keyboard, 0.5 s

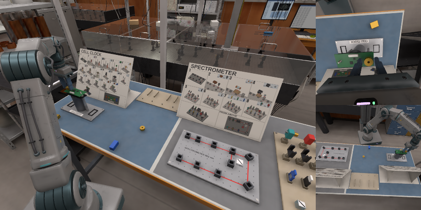R -503 441 727, 0 100 0, -91 0 42, 37. Base. Camera 595, -1 62 78, 100 1 0

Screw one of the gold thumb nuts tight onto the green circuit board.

> r1 w1 q12
